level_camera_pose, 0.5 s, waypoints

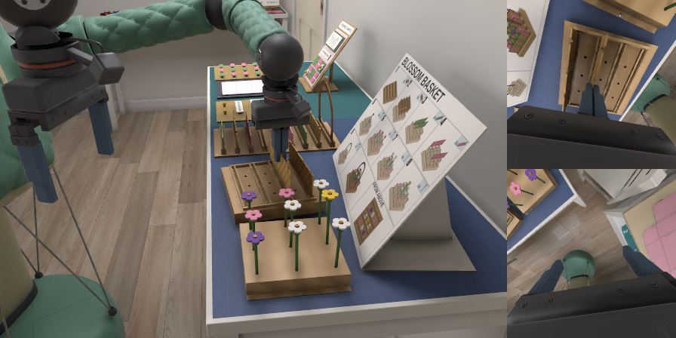R -224 250 469, 0 100 0, -26 0 -97, 110. L 45 421 819, 0 100 0, -98 0 -20, 1. Camera 516, -1 48 87, 100 3 0
R444562367500600500474500403110 L511605455500600500402500480001

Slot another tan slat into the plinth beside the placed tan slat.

L511608455500600500402500480000
